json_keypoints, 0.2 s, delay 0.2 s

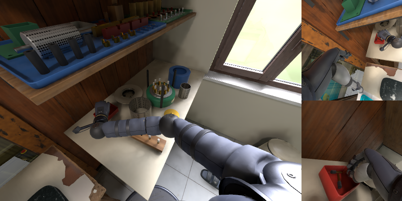R 622 163 73, 64 1 -77, 77 1 64, 3, tips 15 37 124, 23 54 125, 6 56 125, -10 43 56, -22 42 51. L 300 399 432, 0 0 -100, -100 0 0, 96, tips 15 12 123, 21 -106 124, 4 -106 125, -13 -107 122, -28 -104 102. Base. Head -13 46. Camera 129 -18 592, 68 -16 -72, -23 -97 0
{"right": {"points": [545.1, 162.4, 164.8, 613.4, 163.1, 65.4, 631.2, 163.3, 80.4], "thumb": [14.9, 36.6, 123.6], "index": [23.4, 53.9, 125.1], "middle": [5.9, 55.8, 124.9], "ring": [-10.0, 43.2, 55.6], "little": [-22.0, 42.3, 50.6]}, "left": {"points": [299.7, 399.5, 551.7, 241.7, 399.4, 431.7, 357.7, 399.4, 431.7], "thumb": [15.1, 12.0, 123.1], "index": [21.1, -105.7, 124.2], "middle": [4.0, -106.2, 125.3], "ring": [-12.5, -106.9, 121.5], "little": [-28.1, -104.4, 102.2]}, "base": [0.0, 0.0, 0.000], "head": [-0.235, 0.798]}

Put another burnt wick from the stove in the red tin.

{"right": {"points": [543.8, 163.5, 144.8, 609.6, 164.1, 43.4, 632.4, 164.4, 62.5], "thumb": [14.8, 32.6, 123.8], "index": [23.7, 57.6, 124.9], "middle": [5.9, 59.5, 125.1], "ring": [-10.3, 42.6, 55.7], "little": [-21.6, 42.3, 50.5]}, "left": {"points": [299.8, 399.3, 551.7, 241.7, 399.3, 431.7, 357.7, 399.3, 431.7]}, "head": [-0.233, 0.798]}
